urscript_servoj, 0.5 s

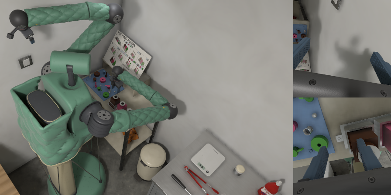R joints 72 18 -90 120 -107 94 -78, 510 124 139, -1 0 -100, 0 -100 0, 53. L joints 134 -14 9 137 -149 -96 -158, 8 363 749, 23 51 -83, -12 86 50, 110. Torso joints 757. Base. Camera -418 -879 1713, 52 38 -76, 72 -68 15
servoj([1.2604, 0.3065, -1.5634, 2.0967, -1.8692, 1.6447, -1.3601]) # right
rq_move(133) # right
servoj([2.3305, -0.2415, 0.1606, 2.3915, -2.5934, -1.6687, -2.7631]) # left
rq_move(0) # left
set_torso([0.757])
set_base([0.000, 0.000, 0.0000])

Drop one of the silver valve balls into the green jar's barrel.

servoj([1.2167, 0.1990, -1.5991, 1.8803, -1.9361, 1.5812, -1.4543]) # right
rq_move(196) # right
servoj([2.3338, -0.2412, 0.1604, 2.3902, -2.5944, -1.6680, -2.7641]) # left
set_base([0.000, 0.000, 0.0002])
